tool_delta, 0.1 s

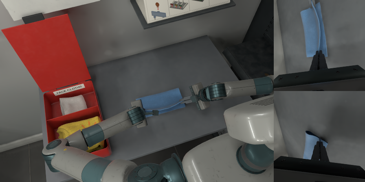R 191 1096 644, -48 82 31, 34 50 -80, 3. L -27 1094 585, 11 84 53, 22 50 -84, 3. Base. Camera 1126, -5 83 55, 100 6 0

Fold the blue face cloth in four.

R500500501501500500498 L500501500500500500497 B500500500
